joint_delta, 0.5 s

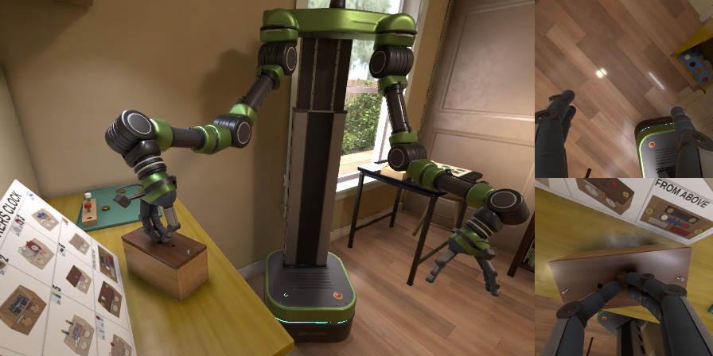R joints 31 45 59 39 -100 99, 657 -498 930, -2 -3 -100, -53 -85 4, 7, tips 0 -13 144, 12 11 146, -12 11 146. L joints 16 22 68 41 -100 58, 613 282 767, 22 -6 -97, -25 -97 0, 126, tips 0 75 145, 12 -74 147, -12 -74 147. Torso joints 615. Base. Camera 1159 -273 1258, -94 2 -34, 1 100 3

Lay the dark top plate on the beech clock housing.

R500499499500502499507t500496500i500504500m500504500 B500500500
